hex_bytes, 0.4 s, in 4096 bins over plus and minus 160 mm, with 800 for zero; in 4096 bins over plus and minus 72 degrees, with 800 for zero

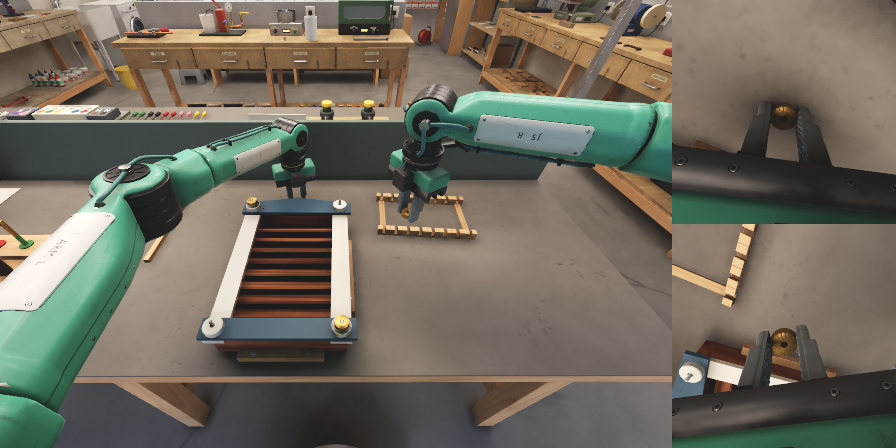R 152 390 439, 0 100 1, 49 1 -87, 24. L -116 530 650, 0 100 0, 94 0 33, 25. Base. Head 0 44. Camera 544, 0 70 72, 100 0 0

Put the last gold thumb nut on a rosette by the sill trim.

7FE7F38037FF7FE7F2FFF76A7A44458047FF7D6FFF800800800800800
